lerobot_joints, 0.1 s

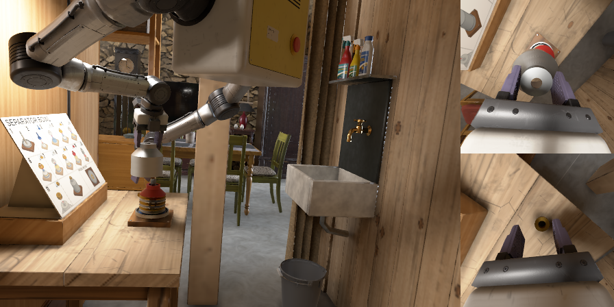R joints 52 29 -86 56 50 -43 -132, 631 -270 82, 38 -3 -92, -7 -100 0, 52. L joints 67 10 -99 110 46 -82 -101, 392 -78 274, 30 -14 -94, -43 -90 0, 55. Torso joints 582. Base. Camera -402 655 404, 54 -83 -14, -83 -55 7
{"right_j1.pos": 52.5, "right_j2.pos": 28.6, "right_j3.pos": -86.1, "right_j4.pos": 56.0, "right_j5.pos": 49.8, "right_j6.pos": -43.3, "right_j7.pos": -132.1, "right_grip.pos": 55, "left_j1.pos": 67.5, "left_j2.pos": 10.1, "left_j3.pos": -99.0, "left_j4.pos": 110.1, "left_j5.pos": 45.8, "left_j6.pos": -82.2, "left_j7.pos": -100.8, "left_grip.pos": 58, "t1.pos": 582.1, "forward.pos": 0.0, "left.pos": 0.0, "turn_left.pos": 0.0}

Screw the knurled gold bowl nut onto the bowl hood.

{"right_j1.pos": 51.3, "right_j2.pos": 26.7, "right_j3.pos": -86.0, "right_j4.pos": 50.7, "right_j5.pos": 50.7, "right_j6.pos": -40.2, "right_j7.pos": -134.6, "right_grip.pos": 55, "left_j1.pos": 66.7, "left_j2.pos": 5.6, "left_j3.pos": -99.1, "left_j4.pos": 104.4, "left_j5.pos": 45.6, "left_j6.pos": -81.1, "left_j7.pos": -101.5, "left_grip.pos": 48, "t1.pos": 582.1, "forward.pos": 0.1, "left.pos": -0.1, "turn_left.pos": 0.0}
